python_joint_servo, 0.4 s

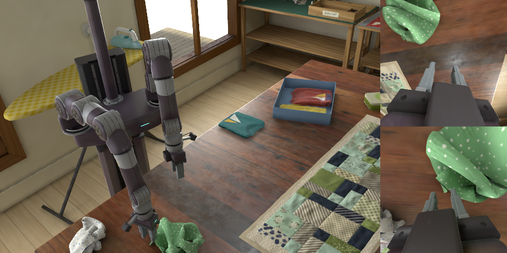R joints -15 77 -2 88 0 17 -111, 479 -77 47, 1 0 -100, 82 58 1, 34. L joints -14 19 37 105 0 18 -77, 375 113 214, 0 0 -100, -100 0 0, 40. Torso joints 853. Base. Camera 1471 -266 1214, -76 31 -56, 43 90 -9
right.servo_j([-0.261, 1.342, -0.032, 1.531, 0.006, 0.292, -1.930])
right.gripper.move(0.034)
left.servo_j([-0.239, 0.337, 0.650, 1.841, 0.003, 0.306, -1.337])
left.gripper.move(0.040)
torso.move(0.853)
base.move(0.000, 0.000, 0.000)

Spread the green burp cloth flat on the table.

right.servo_j([-0.265, 1.407, -0.025, 1.473, 0.007, 0.278, -1.927])
right.gripper.move(0.032)
